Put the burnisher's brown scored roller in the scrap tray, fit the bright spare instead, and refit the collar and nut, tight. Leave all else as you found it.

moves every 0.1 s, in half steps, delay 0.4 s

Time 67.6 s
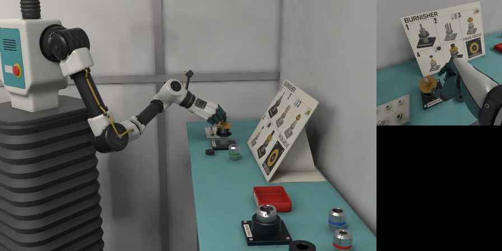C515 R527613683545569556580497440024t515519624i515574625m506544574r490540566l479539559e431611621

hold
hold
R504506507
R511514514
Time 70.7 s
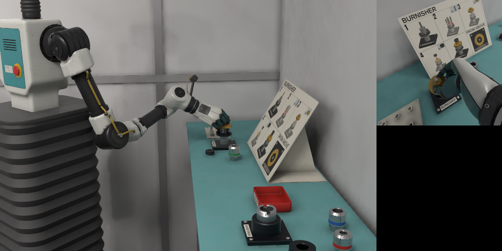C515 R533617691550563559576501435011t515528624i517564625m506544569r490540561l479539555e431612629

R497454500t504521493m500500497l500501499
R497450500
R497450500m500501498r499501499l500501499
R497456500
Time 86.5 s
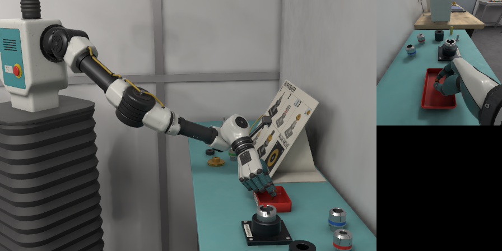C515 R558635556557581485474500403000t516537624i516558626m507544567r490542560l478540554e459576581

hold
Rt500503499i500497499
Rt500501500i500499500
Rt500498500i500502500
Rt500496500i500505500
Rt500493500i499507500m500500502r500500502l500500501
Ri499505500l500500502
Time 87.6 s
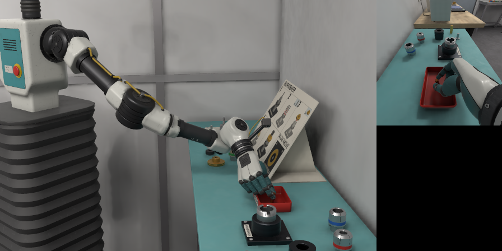C515 R558636556557581485474500403007t516531624i516564626m507544568r490541561l478540555e459576582

Rm500500502
Rm500500502r500500502l501500501
Rr500499501l501500501
R496494501t500499500i500501500m499500502
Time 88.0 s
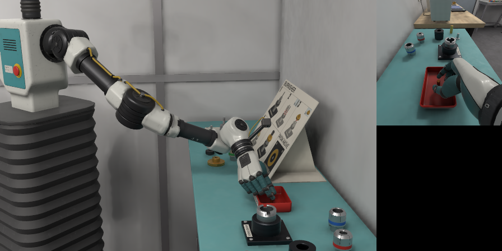C515 R558636556557581485474500403010t516529624i515565626m507544571r490541563l478540557e459576582

R496480501r500499501l500499501
R493462501m500500501
R491448503
R490444504l501500500
R489442505
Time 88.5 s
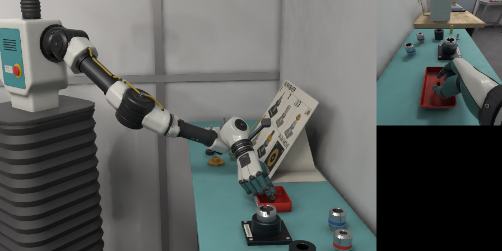C515 R558635556557581485474500403011t515528624i515566626m506544574r490541565l478540559e459575581

R489452535500496500500
R488466577499488501500
R487482611499482501500
R486488623497480500500
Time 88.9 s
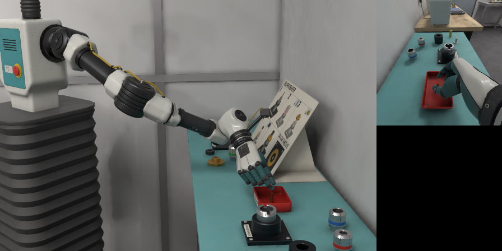C515 R557626556557580485474500403012t515528624i515566626m507544574r490540566l479539559e461561572

R483492625499478499500
R482490627497476497500
R479490627497474497500
R476490624499474499500
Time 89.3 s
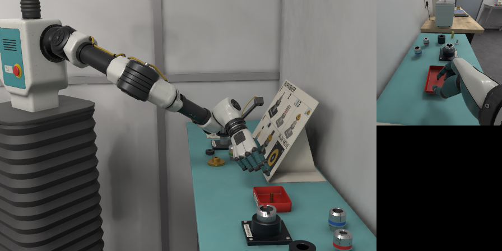C515 R555622574558580489484499401012t515528624i515566626m507544574r490540566l479539559e462558572

R471490624500474497500
R468488624502474496500
R462486621502472496500
R461486619503470497500
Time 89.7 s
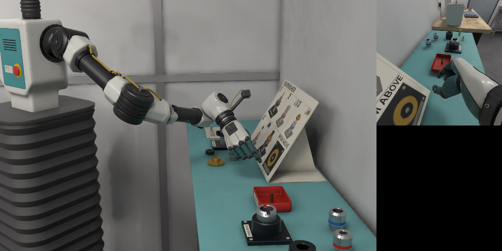C515 R552620599560580498500498400012t515528624i515566626m507544574r490540566l479539559e457576579

R457486615504470496500
R455484616504470496500
R451484615506468495500
R450484613506468495500
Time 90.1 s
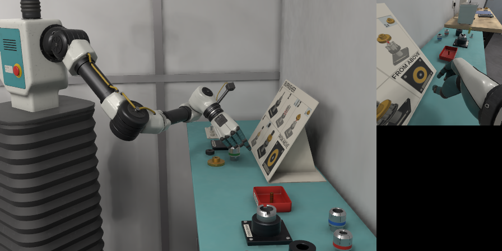C515 R545618623561579510518498402012t515528624i515566626m507544574r490540566l479539559e452590589

R448486612506466495500
R448486612506466495500
R447488610507464493500
R447490613507462493500
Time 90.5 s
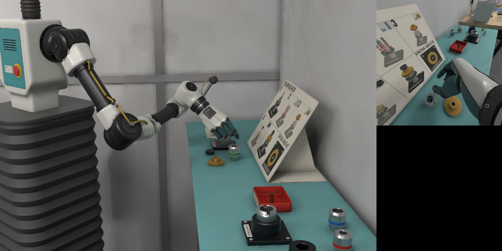C515 R536615645560576525538501408012t515528624i515566626m507544574r490540566l479539559e443602602

R448494614509462492500
R453498613509460492500
R458504613509460492500
R465512615509458492500
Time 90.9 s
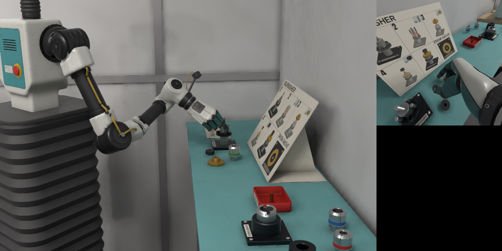C515 R526613668554573542559502419012t515528624i515566626m507544574r490540566l479539559e432611616

R475522617507458493500
R484530617507458493500
R498538615507460493500
R511548614506462495500
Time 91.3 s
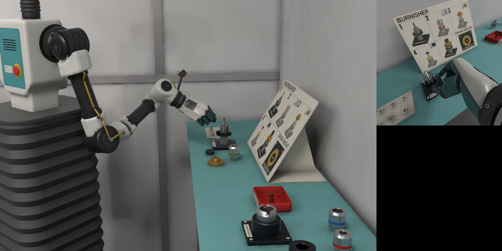C515 R517614691544567559579502438012t515528624i515566626m507544574r490540566l479539559e421614630

R522552605504466496500
R528554594503470497500
R527546573503476497500
R523534550501484499500
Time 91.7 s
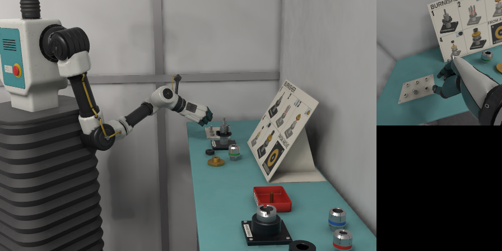C515 R516621714530563572592501461012t515528624i515566626m507544574r490540566l479539559e419614640

R513518526501490501500
R507506507
R501500499500500500500
hold
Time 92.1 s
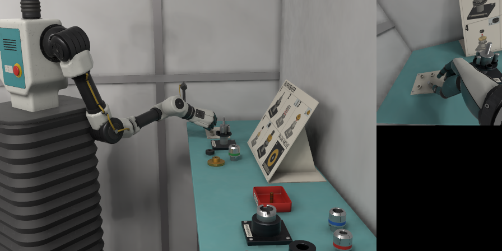C515 R520630730518561577597499478012t515528624i515566626m507544574r490540566l479539559e425610648

hold
R500504508
R501510518
R504512524
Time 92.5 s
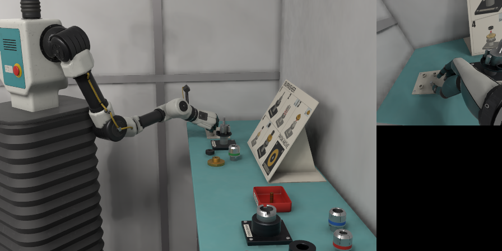C515 R521632731517561577598500479012t515528624i515566626m507544574r490540566l479539559e427610649

R503512527
R502510523
R501508518
R500502508
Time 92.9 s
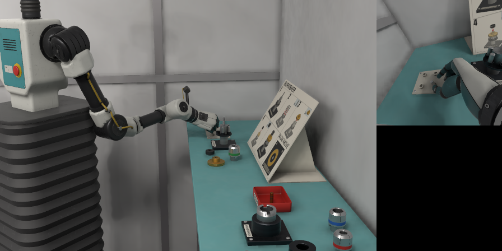C515 R522634734517561577598500479012t515528624i515566626m507544574r490540566l479539559e427608651

hold
hold
hold
hold
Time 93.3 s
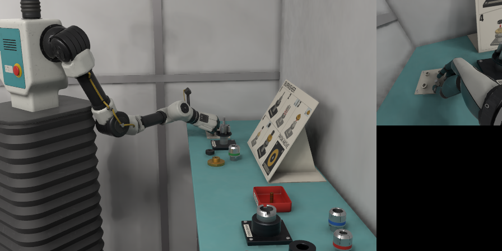C515 R523636738517562577598500479012t515528624i515566626m507544574r490540566l479539559e429607655

hold
R499498499
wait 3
Rt499505500i500494500
hold
Rt500505500i501494500
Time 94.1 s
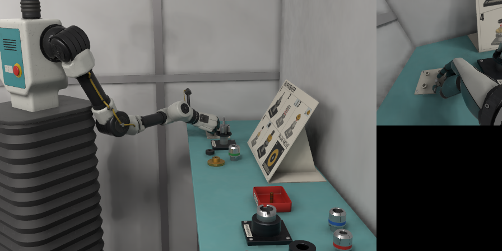C515 R523636738517561577598500479012t515528624i515566626m507544574r490540566l479539559e429607655

Rt500505500i501494500
Rt500504500i500494500
Rt500504500i500494500
Rt500502499i500497499
Rt501505498i501494497m500500498r500500498l500500499
